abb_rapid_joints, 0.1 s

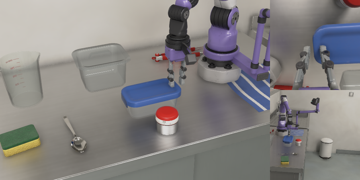R joints -28 5 127 0 48 -62, 218 116 80, 0 0 -100, 100 1 0, 20. Camera 605 927 607, -26 -81 -53, -94 33 -4
MoveAbsJ [-27.9,4.5,127.2,-0.1,48.0,-62.3], vmax, fine, tool0;
g_MoveTo 20.2;

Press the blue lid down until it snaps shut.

! wait
